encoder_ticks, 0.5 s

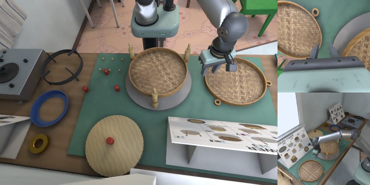R joints -25 38 11 73 -7 70 19, 560 317 113, 0 -1 -100, 29 -96 0, 36. Torso joints 485. Camera 954 124 668, -45 -15 -88, -11 99 -11
1765,2476,2171,2879,1967,2849,2262,36,485

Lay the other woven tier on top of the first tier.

1753,2533,2162,2870,1965,2797,2290,36,485
